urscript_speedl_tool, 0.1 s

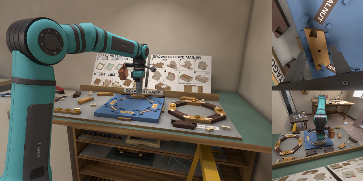R 20 261 951, 0 100 1, -24 1 -97, 47. Base. Camera 338, 0 26 96, 100 -1 0

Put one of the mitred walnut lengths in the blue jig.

speedl(in_tool([0.167, -0.125, -0.007, 0.00, 0.00, -0.11]), a=5)
rq_move(145)
set_base([0.000, 0.000, 0.00])
